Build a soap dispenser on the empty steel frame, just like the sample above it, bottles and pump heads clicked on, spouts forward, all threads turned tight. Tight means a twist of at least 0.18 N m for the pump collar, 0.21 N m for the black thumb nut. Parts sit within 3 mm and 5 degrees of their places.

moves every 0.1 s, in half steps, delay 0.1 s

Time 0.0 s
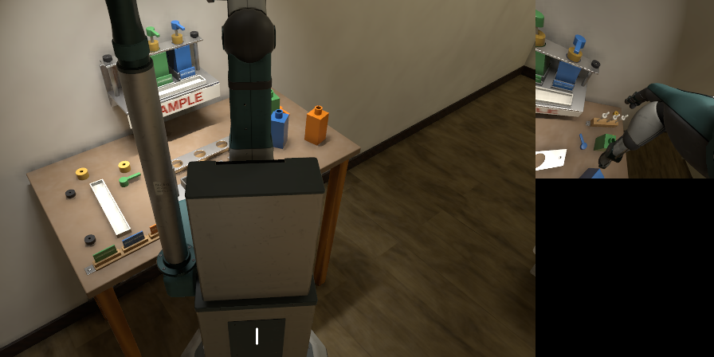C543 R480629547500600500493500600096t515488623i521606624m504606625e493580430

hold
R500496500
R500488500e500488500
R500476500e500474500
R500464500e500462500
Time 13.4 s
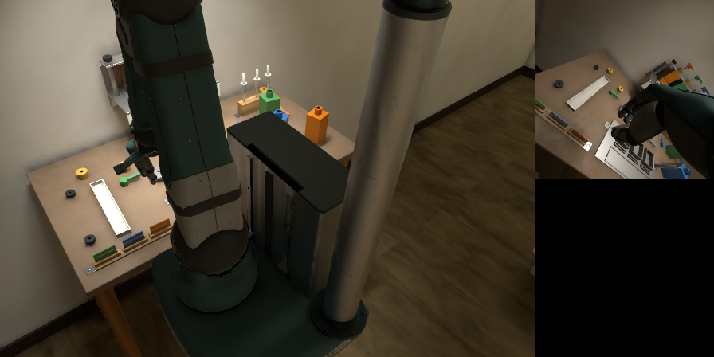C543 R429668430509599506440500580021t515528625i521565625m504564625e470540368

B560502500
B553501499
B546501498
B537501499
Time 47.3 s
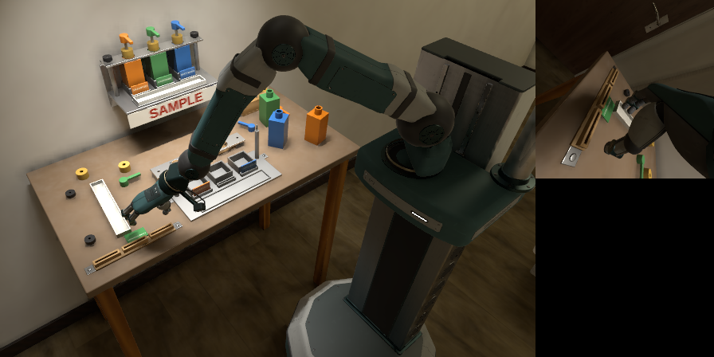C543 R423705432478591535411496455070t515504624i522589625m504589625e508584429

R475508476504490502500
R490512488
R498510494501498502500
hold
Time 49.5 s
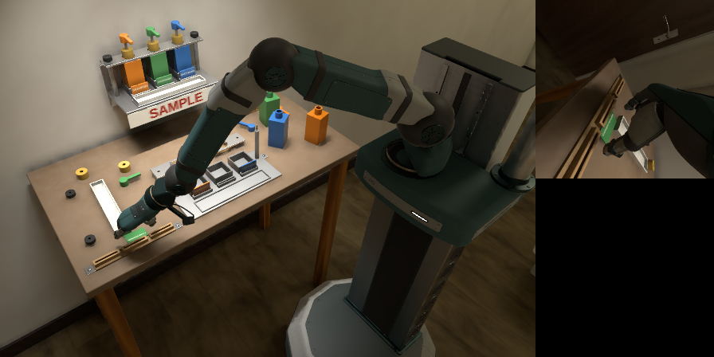C543 R416711426473589537415496448048t515504625i515590626m506543573e505592426

R500512500t500511499i500491500m500500497
R500512500t501512499i501488500
Rt500495500i500503500m500500502
Ri500508499
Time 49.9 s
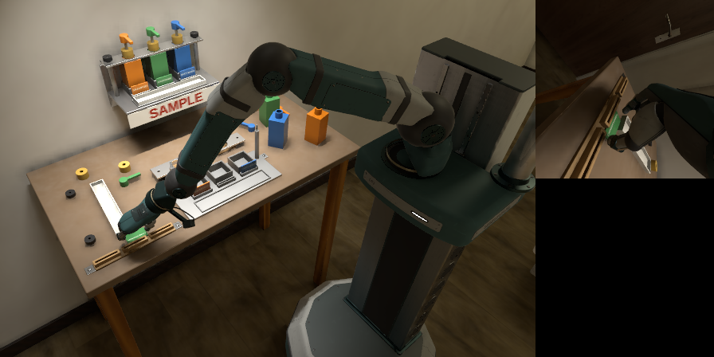C543 R416714426473589537415496448030t516516624i516579626m506544571e504594426

R500500500m500500503
hold
hold
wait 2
R500504500503498501500
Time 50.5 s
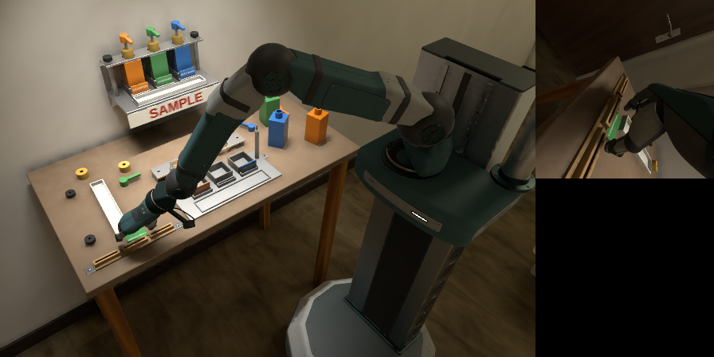C543 R416714426473589537415496448045t515506625i515589625m506543574e504594426

R500508500506494501500
R498510501506494501500
R498510501506494501500
R500510500506494501500
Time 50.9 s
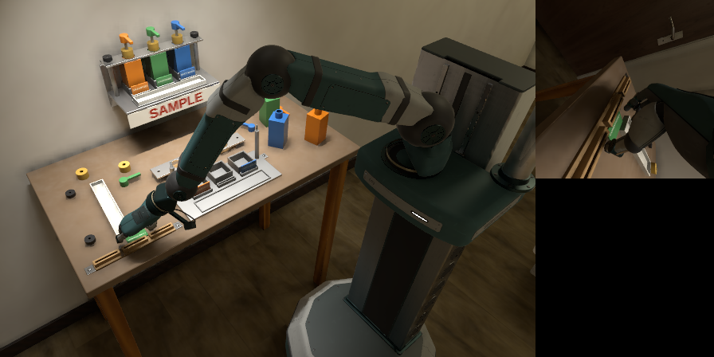C543 R416715427472588539417497445045t515506625i515589625m506543574e504596426

R500512500
R500512500
R500510500
Rt501500500
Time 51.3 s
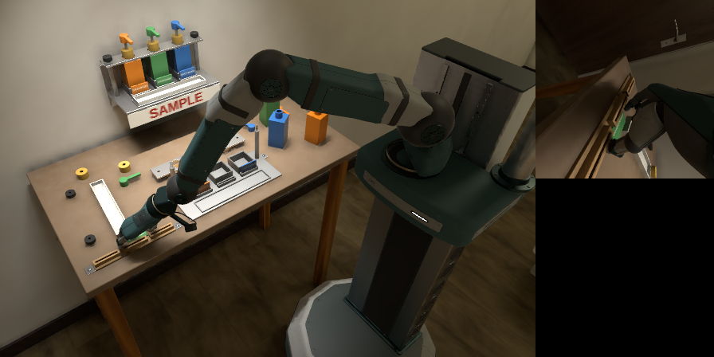C543 R416717427470586541418498443046t514505624i515589625m506543574e503598426

R500508500500500500500
hold
hold
R501506497t502504500i500493500
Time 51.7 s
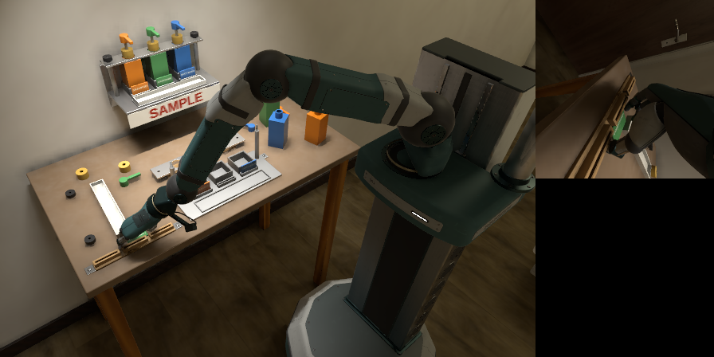C543 R416717427470586541418499443045t514506624i515589625m506543574e503598426

hold
Rt502504500i500494500
Rt502505500i500494500
hold
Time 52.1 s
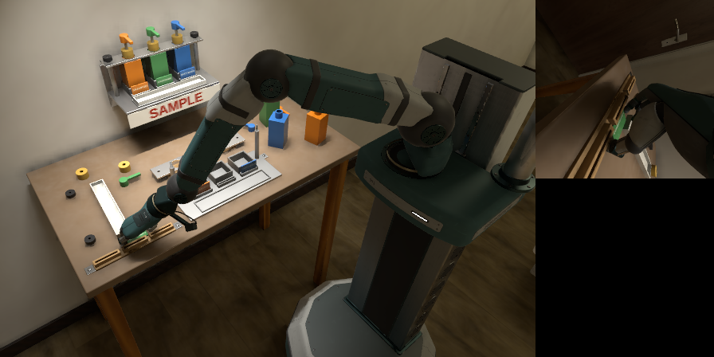C543 R416717427470586541418499443041t514507624i515582625m506543574e503598426

Ri500495500
Rt502500500i500495500
Ri500495500
Ri500495500
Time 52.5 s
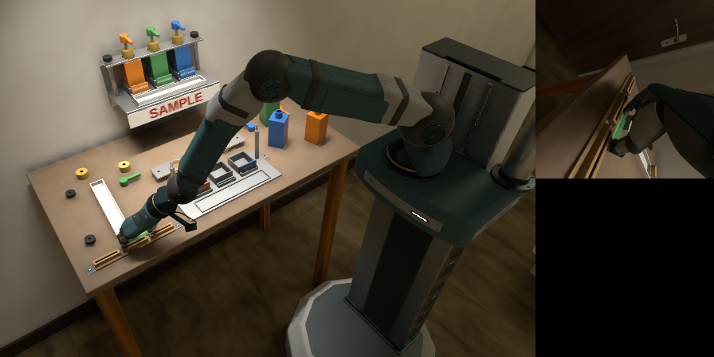C543 R415717427470586541418499443038t513508624i515578625m506543574e503598426

hold
Ri501495500
Ri501495500
Rt503503500i501499500
Rt502507501i501496500m500500499
Rt502511500i501492499m500500497
Rt503513500i502489498
R502506499m500500497
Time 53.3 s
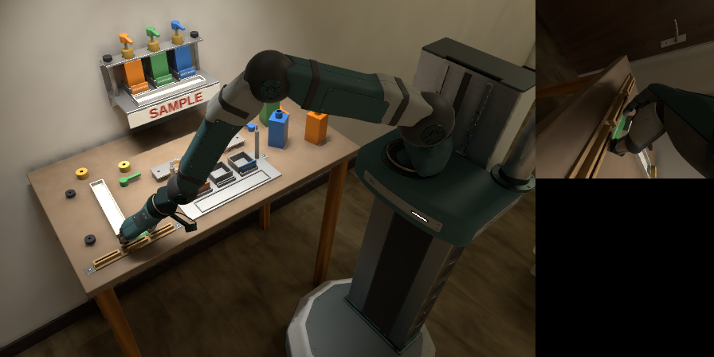C543 R415717427470586541418498443035t513509624i515575625m506543572e503598426

Rt503512499i502488498m500500497
Ri501489499m500500497
Rm500500497
hold
Rt503512500m500500497
hold
Ri502489498m500500497
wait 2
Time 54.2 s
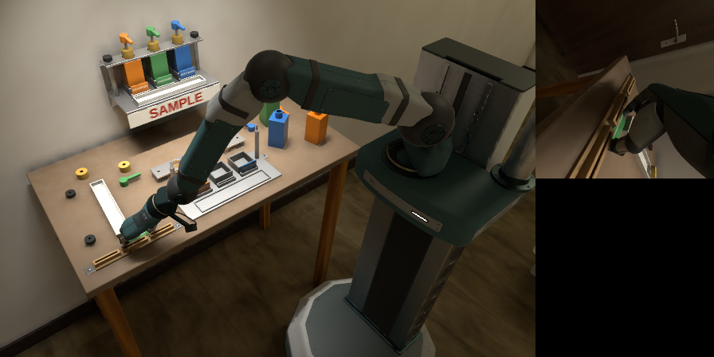C543 R415717427470586541418498443035t513509624i514575625m506544565e503598426

R503498501m500501498
R503490501
R502480503
R502474506i501495499m500501501
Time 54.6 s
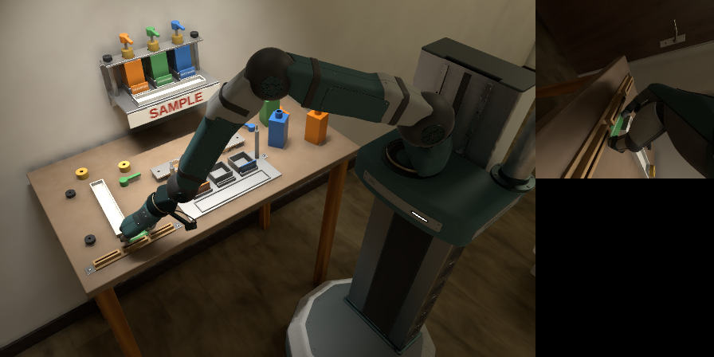C543 R416716427470586541418498443025t514516624i516568624m506544563e503597426

R501470509500502500500t501508499i501494499m500500501
R502470511i500493499
R501478509t500509499i500492499
R499486506t500505499i500494499
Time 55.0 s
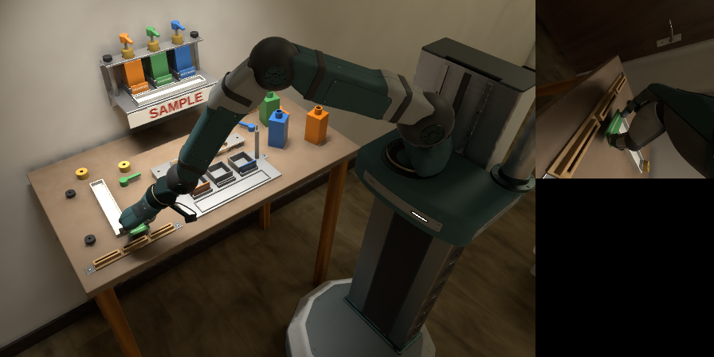C543 R416709429470586541417498444025t515517624i515568625m506545563e505592427

R500494504t500502500i500497500
Rm500500502
R501498502
Rm500500502
Rm500500502
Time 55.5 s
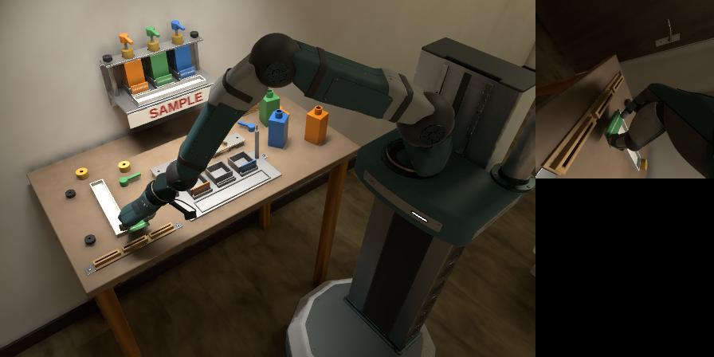C543 R416708429470586541417499444024t515517624i515568625m506544565e506590427

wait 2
R499498503492508495500
R500496507486516493500
R501496509483520492500t501506499i501494499
R504496510480522491500t500506499i501494499
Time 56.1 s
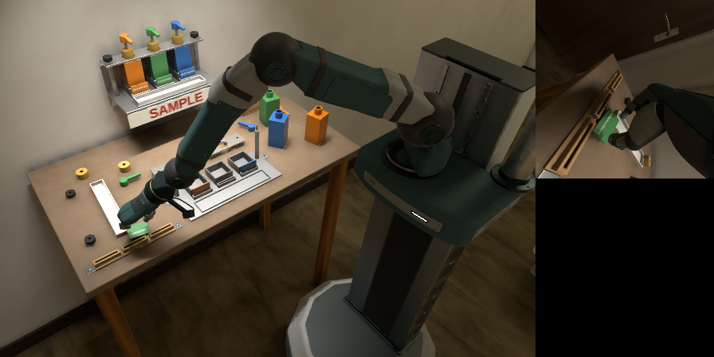C543 R416708430475589538414498449022t515518624i515566625m506544566e506590428

R504496510480524491500t500505500i500497500m500499508
R504496510480524491500t499503501i499498501
R502496511481524493500t500503501i500498501
R502496511484522494500t500504500i500496500
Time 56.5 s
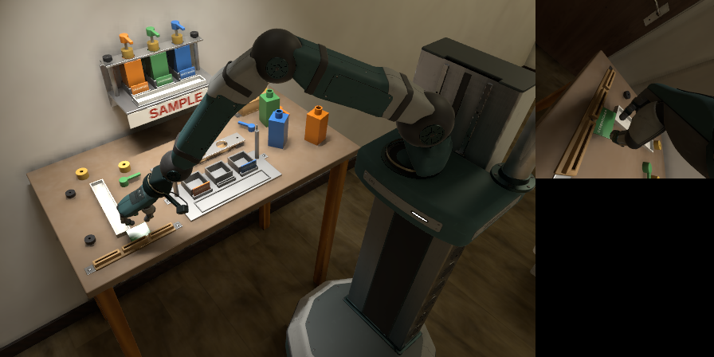C543 R417707432487595528406498465014t515524624i515562625m506543572e506589430

R502498506491512496500t500506500i501495500
Rt500506500i501495500
Rt500505500i501495500
R500500500t500505500i501495500
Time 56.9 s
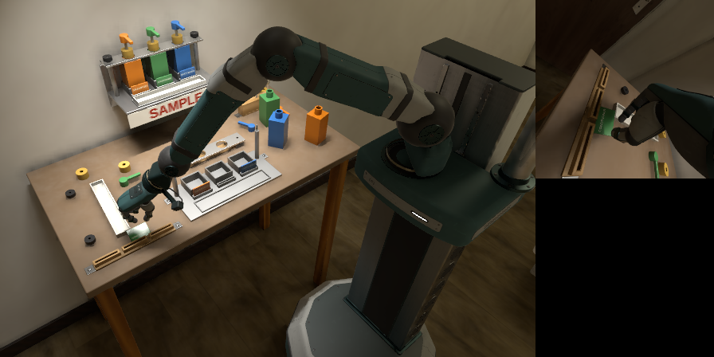C543 R418707433492597522403498475006t515529625i516557626m506543574e506588431

Rt499505500i500495500
Rt500505500
Rt500505500
R499502498503498501500t500491500i499514500
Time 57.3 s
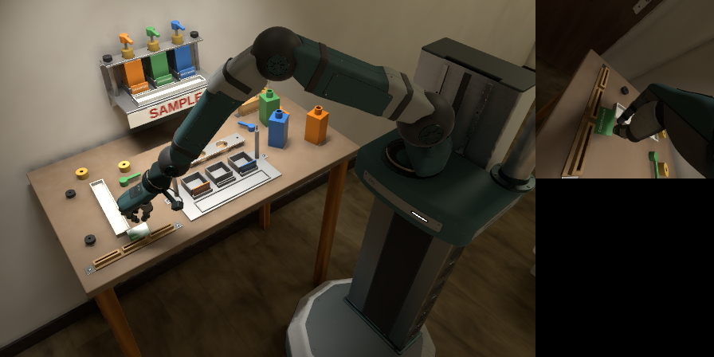C543 R418707433492597522403498474000t515535625i517552626m506543574e506589431

R500504496507492503500t500489500i499517500
R498508494510488505500
R498508494510486505500
R498508494512486504500i499502500
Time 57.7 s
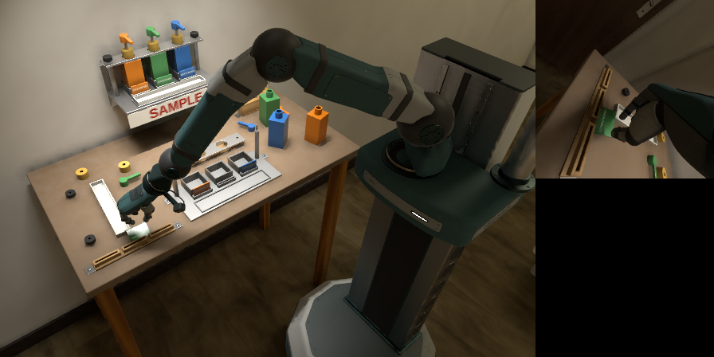C543 R418708432489596525405497469012t515527625i516566626m506543574e506589430

R498508494510486505500
R498510494510486505500
R498508494510486505500
R500508493512486504500
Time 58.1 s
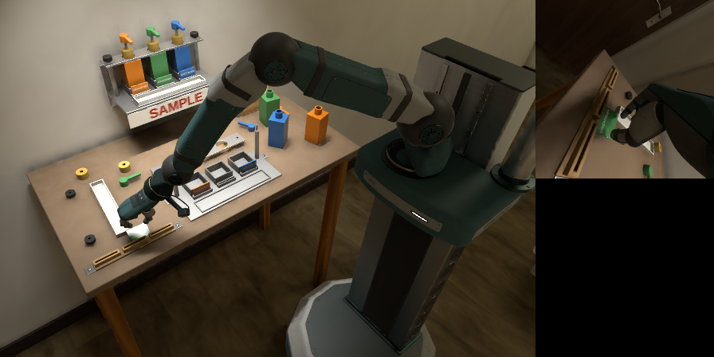C543 R417710431482593532409497459015t515526625i515568626m506543574e505591429

R500510493512486504500
R498512494510488505500
R500510496510488505500
R501512497508492505500
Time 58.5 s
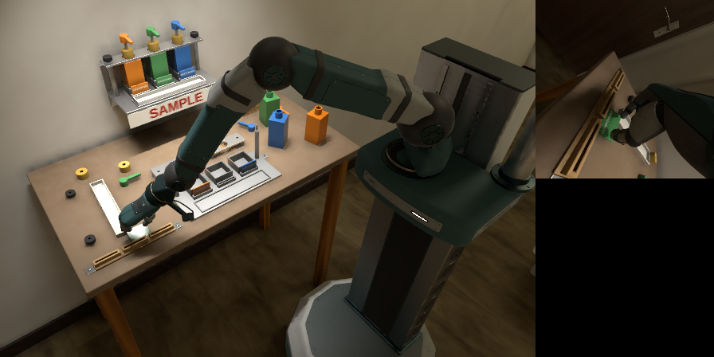C543 R416712430476589538413498450015t515526625i515568626m506543574e505593428

R501516497
R500514500
R500506500
hold
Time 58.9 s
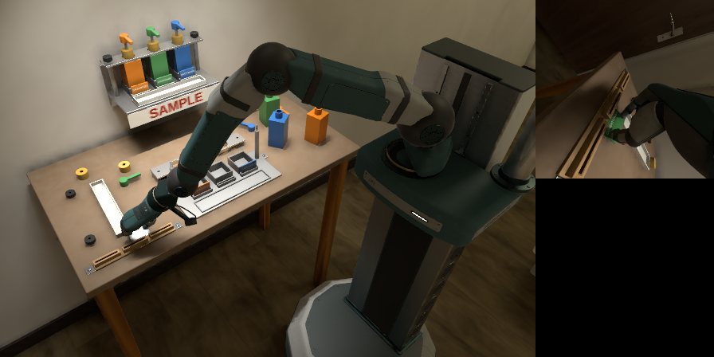C543 R416714430473588540415498447015t515526625i515568626m506543574e504595428

R500500500
hold
R500502500
R500504500
